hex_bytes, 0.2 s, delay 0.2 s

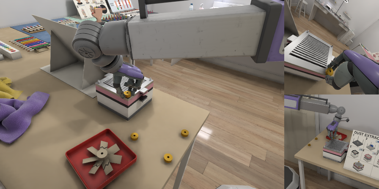R -34 337 478, 0 100 0, 78 0 62, 20, tips 14 29 122, 24 64 123, 7 63 123, -8 29 64, -17 31 56. Base. Camera 1216, 3 58 81, 100 -5 0

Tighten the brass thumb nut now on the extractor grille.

7FD7FC7FB80180F2F0B808027CF8098008418047FF83F804800800800800800800800800800
